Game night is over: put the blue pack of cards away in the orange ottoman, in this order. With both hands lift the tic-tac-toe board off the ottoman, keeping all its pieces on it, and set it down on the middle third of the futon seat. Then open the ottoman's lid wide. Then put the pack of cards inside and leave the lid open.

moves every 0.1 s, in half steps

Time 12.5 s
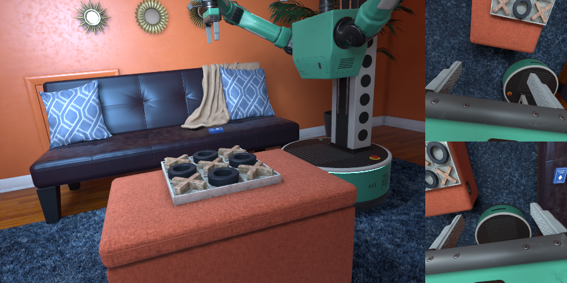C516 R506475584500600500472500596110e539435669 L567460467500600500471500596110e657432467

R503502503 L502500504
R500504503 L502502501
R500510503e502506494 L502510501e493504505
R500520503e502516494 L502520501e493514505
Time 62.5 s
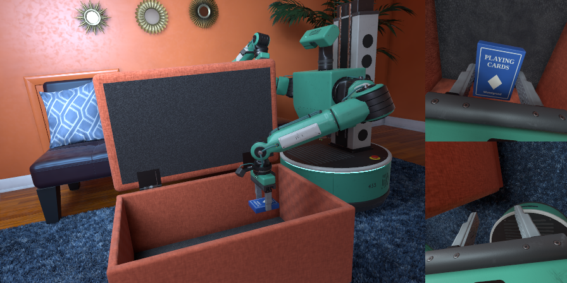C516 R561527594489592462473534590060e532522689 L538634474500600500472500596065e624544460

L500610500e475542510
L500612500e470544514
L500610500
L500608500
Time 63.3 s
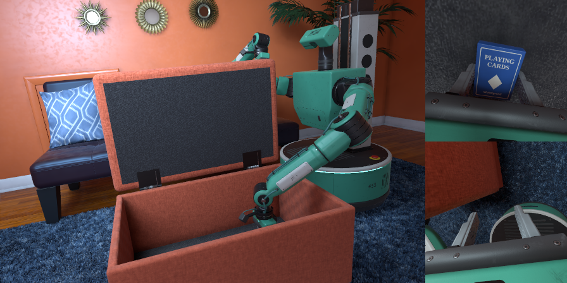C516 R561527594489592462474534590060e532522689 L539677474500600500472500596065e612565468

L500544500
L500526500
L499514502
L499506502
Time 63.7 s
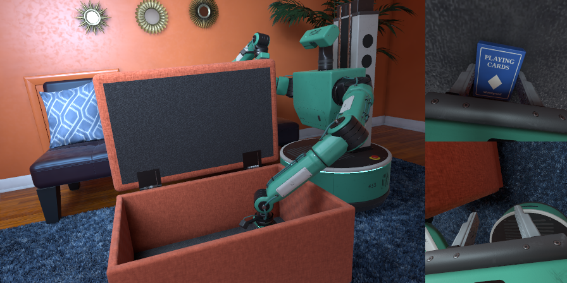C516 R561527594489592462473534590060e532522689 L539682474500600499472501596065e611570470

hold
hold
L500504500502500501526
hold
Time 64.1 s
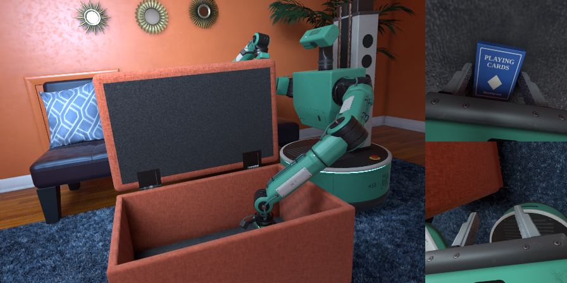C516 R561527594489592462474534590060e532522689 L539682474500600499472501596088e610570470

hold
hold
L500492500
L500478500
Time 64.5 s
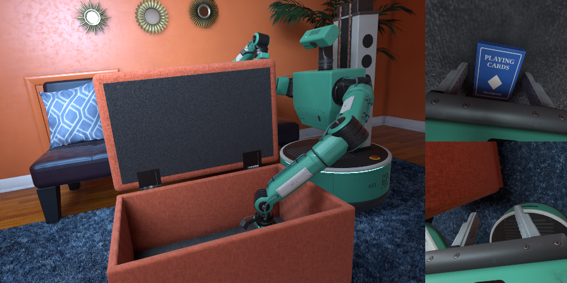C516 R561527594489592462474534590060e532522689 L539681474500600500472500596091e611570470

L500452500
L499424502
L500404500e521436476
L500394500
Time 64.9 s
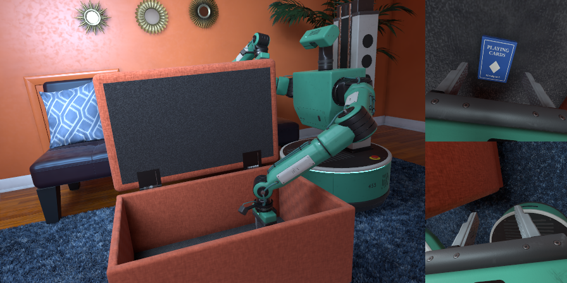C516 R561527594489592462474534590060e532522689 L538665474499600500472500596091e615561466

L503390500
L503390500
L500390500e527444484
L500390500e522442490
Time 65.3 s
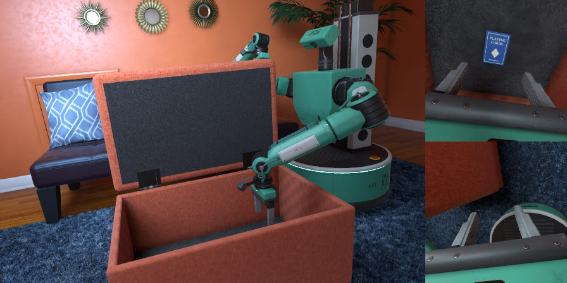C516 R561527594489592462474534590060e532522688 L539642474499600500472500596091e621550462

L504388498
L508390494
L509390489
L512390489e526456494
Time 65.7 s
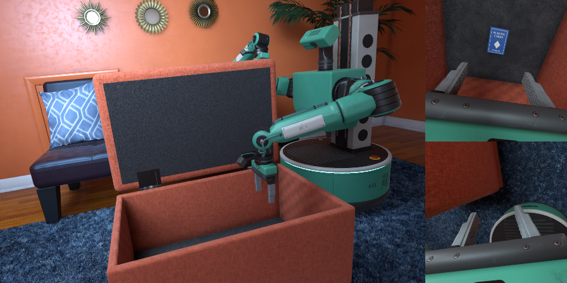C516 R561527594489592462474534590060e532522688 L540619472499600500472500596091e628541459

L512394489e528456495
L512400489e524462497
L509418492e516468500
L507438495e510478501
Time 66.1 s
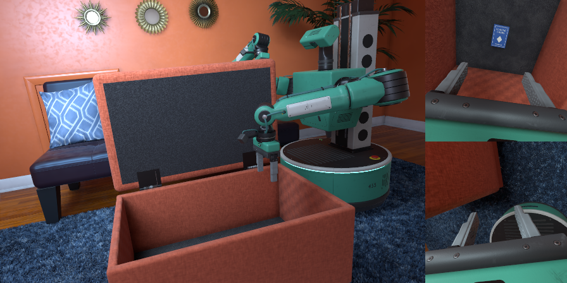C516 R561527594489592462474534590060e532522689 L542600470499600500472500596091e633533458

L505466497e504486501
L501486498
L500498500498500499500
hold
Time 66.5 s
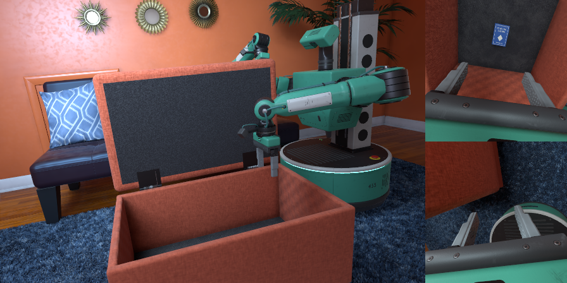C516 R561527594489592462474534590060e532522689 L542597470500600500472500596091e634532458

hold
hold
hold
hold
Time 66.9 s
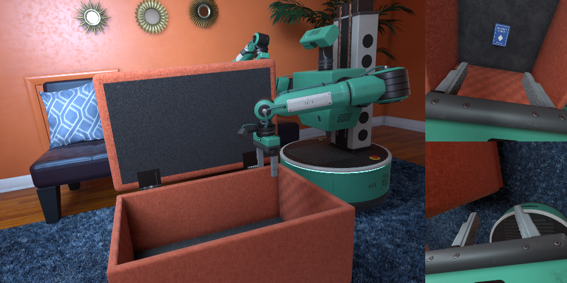C516 R561527594489592462474534590060e532522689 L542597470500600500472500596091e634532458

hold
hold
hold
hold
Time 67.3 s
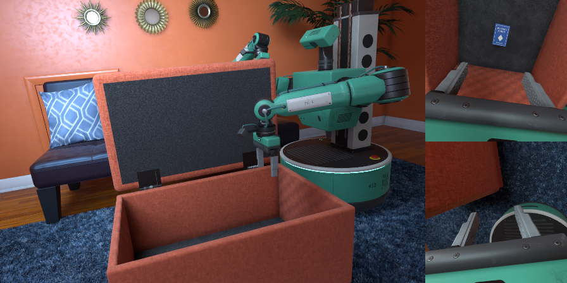C516 R561527594489592462474534590060e532522689 L542597470500600500472500596091e634532458

done
